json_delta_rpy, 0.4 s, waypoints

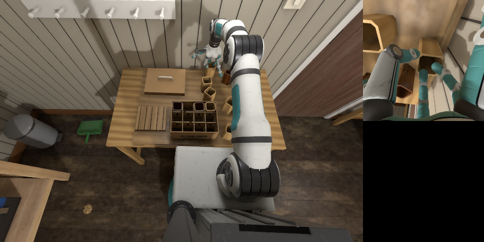R 771 37 132, 0 0 -100, 77 -64 0, 32, tips 0 -24 147, 113 -36 129, 14 20 147, -14 19 146, -112 -36 130. Base. Camera 4 190 902, 42 2 -91, 4 -100 0

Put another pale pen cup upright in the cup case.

{"arm": {"position": {"x": 0.7, "y": -0.3, "z": -20.3}, "rotation": {"roll": 0.2, "pitch": -0.1, "yaw": 0.0}, "thumb": {"thumb_x": 0.0, "thumb_y": -0.7, "thumb_z": -0.8}, "index": {"index_x": -0.5, "index_y": 0.1, "index_z": 0.6}, "middle": {"middle_x": 0.3, "middle_y": 0.4, "middle_z": -0.6}, "ring": {"ring_x": 0.1, "ring_y": 0.1, "ring_z": 0.2}, "little": {"little_x": -1.8, "little_y": -0.5, "little_z": -1.8}}, "base": {"forward": 0.1, "left": -0.1, "turn_left": 0.0}}
